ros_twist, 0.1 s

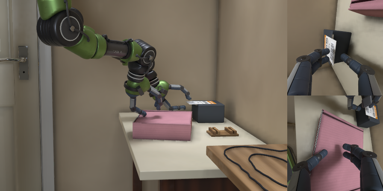R 503 30 84, 54 28 -79, 84 -21 50, 38, tips 0 -28 145, 12 27 147, -12 27 146. L 711 169 79, 88 -22 -42, -41 9 -91, 27, tips 0 23 145, 12 -22 147, -12 -22 146. Base. Camera -86 -1463 366, 35 93 -14, 94 -35 1

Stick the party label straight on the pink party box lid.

right_twist: {linear: {x: 0.000, y: 0.000, z: 0.000}, angular: {x: 0.00, y: 0.00, z: 0.00}}
right_gripper: {position: 0.043}
right_thumb: {thumb_x: 0.000, thumb_y: 0.000, thumb_z: 0.000}
right_index: {index_x: 0.000, index_y: 0.000, index_z: 0.000}
right_middle: {middle_x: 0.000, middle_y: 0.000, middle_z: 0.000}
left_twist: {linear: {x: 0.028, y: -0.007, z: -0.004}, angular: {x: 0.00, y: 0.00, z: 0.00}}
left_gripper: {position: 0.028}
left_thumb: {thumb_x: 0.000, thumb_y: 0.000, thumb_z: 0.000}
left_index: {index_x: 0.000, index_y: 0.000, index_z: 0.000}
left_middle: {middle_x: 0.000, middle_y: 0.000, middle_z: 0.000}
cmd_vel: {linear: {x: 0.000, y: 0.000}, angular: {z: 0.00}}
